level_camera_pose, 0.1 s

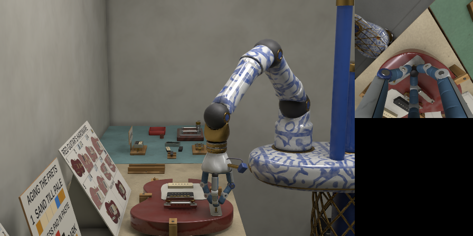R 111 511 1399, 0 100 0, -94 0 -33, 14, tips 0 -14 146, 13 8 147, -14 8 147. Base. Camera 600, 0 19 98, 100 1 0
R528628600500600500406500467014t500500500i500500500m500500500 B500500500

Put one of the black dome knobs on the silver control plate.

R528628600500600500406500466000t500509496i489493494m512493494
